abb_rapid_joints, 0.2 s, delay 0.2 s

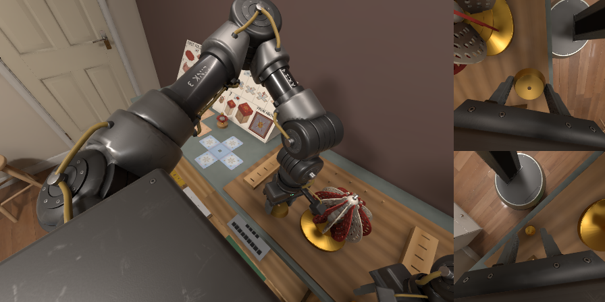R joints 110 21 -126 133 -48 3 -133, 343 -149 79, -17 11 -98, 54 84 0, 44. L joints 111 14 -120 129 -58 1 -94, 390 126 94, 0 0 -100, -91 40 0, 63. Torso joints 758. Base. Camera 106 58 595, 48 50 -72, 72 -69 0
T_ROB_R: MoveAbsJ [109.7,21.4,-126.0,133.2,-48.2,3.4,-133.3], vmax, fine, tool0;
T_ROB_R: g_MoveTo 44.1;
T_ROB_L: MoveAbsJ [110.8,13.8,-120.3,128.9,-57.9,1.1,-93.9], vmax, fine, tool0;
T_ROB_L: g_MoveTo 63.3;
Set_torso [758.2];
Set_base [0.0,0.0,0.0];

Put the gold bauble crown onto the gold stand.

T_ROB_R: MoveAbsJ [109.8,21.5,-126.0,133.2,-48.2,3.5,-133.3], vmax, fine, tool0;
T_ROB_L: MoveAbsJ [123.0,11.9,-112.7,122.7,-59.7,19.3,-92.1], vmax, fine, tool0;
T_ROB_L: g_MoveTo 60.8;
Set_torso [757.2];
